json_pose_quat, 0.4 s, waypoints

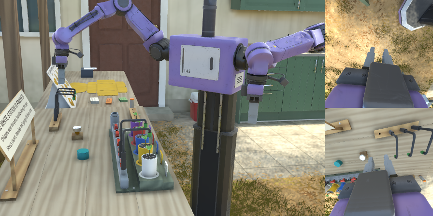R 423 -590 253, 5 -3 -100, -74 -68 -2, 31. L 474 377 259, 0 0 -100, -96 -27 0, 26. Base. Camera 1622 721 626, -82 -50 -28, -53 85 2
{"right": {"position": [0.423, -0.590, 0.253], "rotation": [0.005, 0.915, -0.402, 0.032], "gripper": 0.031}, "left": {"position": [0.474, 0.377, 0.259], "rotation": [0.000, -0.795, 0.606, -0.001], "gripper": 0.026}, "base": [0.000, 0.000, 0.000]}

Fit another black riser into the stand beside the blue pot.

{"right": {"position": [0.395, -0.662, 0.207], "rotation": [0.012, 0.915, -0.402, 0.037]}, "left": {"position": [0.474, 0.376, 0.259], "rotation": [0.001, -0.795, 0.606, -0.001]}}
